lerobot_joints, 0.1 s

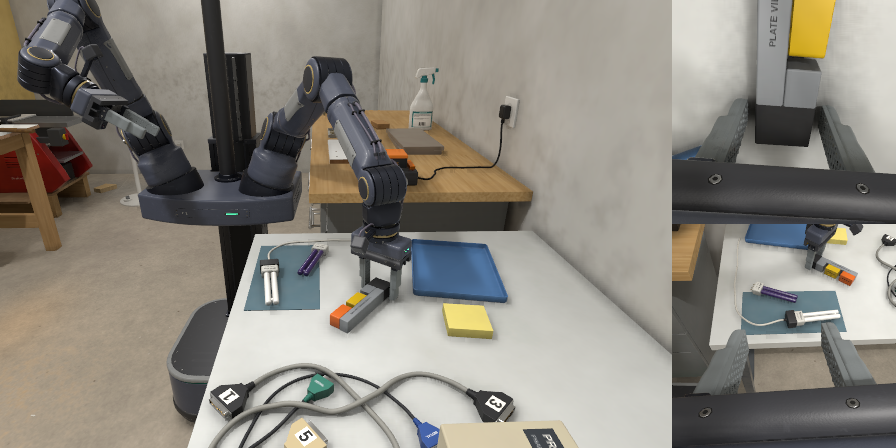R joints -19 16 -13 101 48 66 68, 435 -24 307, 3 86 -50, 99 4 13, 58. L joints 16 51 -18 61 -8 62 123, 551 458 16, -5 3 -100, -57 -82 1, 56. Torso joints 474. Camera 1281 384 479, -91 -2 -40, -2 100 1
{"right_j1.pos": -19.3, "right_j2.pos": 15.6, "right_j3.pos": -13.4, "right_j4.pos": 100.8, "right_j5.pos": 48.1, "right_j6.pos": 65.6, "right_j7.pos": 68.1, "right_grip.pos": 53, "left_j1.pos": 15.9, "left_j2.pos": 51.4, "left_j3.pos": -17.7, "left_j4.pos": 61.4, "left_j5.pos": -7.9, "left_j6.pos": 61.5, "left_j7.pos": 122.6, "left_grip.pos": 51, "t1.pos": 473.8}

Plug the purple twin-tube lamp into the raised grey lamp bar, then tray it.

{"right_j1.pos": -21.1, "right_j2.pos": 16.4, "right_j3.pos": -12.7, "right_j4.pos": 100.6, "right_j5.pos": 46.5, "right_j6.pos": 63.8, "right_j7.pos": 67.9, "right_grip.pos": 53, "left_j1.pos": 17.0, "left_j2.pos": 50.2, "left_j3.pos": -16.6, "left_j4.pos": 62.9, "left_j5.pos": -6.8, "left_j6.pos": 59.3, "left_j7.pos": 121.3, "left_grip.pos": 51, "t1.pos": 473.9}
